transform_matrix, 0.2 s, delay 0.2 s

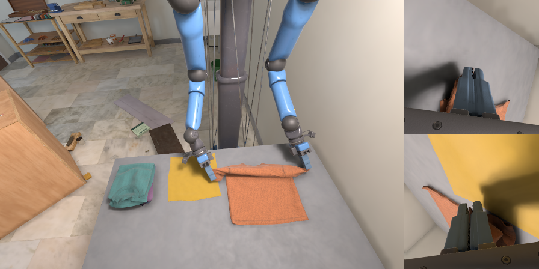R 389 -167 836, 66 37 -66, -71 0 -71, 7. L 379 294 838, 68 30 -67, 71 0 71, 3. Base. Camera 849 -199 1643, -68 0 -73, 7 100 -6
right matrix: 0.262 -0.708 0.656 0.389 -0.928 0.001 0.371 -0.167 -0.264 -0.706 -0.657 0.836; gripper: 0.007
left matrix: -0.212 0.706 0.676 0.379 0.953 -0.005 0.304 0.294 0.218 0.708 -0.672 0.838; gripper: 0.003
base: 0.000 0.000 0.000

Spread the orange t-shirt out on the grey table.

right matrix: 0.266 -0.695 0.668 0.390 -0.929 0.001 0.371 -0.167 -0.258 -0.719 -0.645 0.827; gripper: 0.006
left matrix: -0.215 0.693 0.688 0.379 0.953 -0.006 0.303 0.293 0.214 0.721 -0.660 0.828; gripper: 0.005
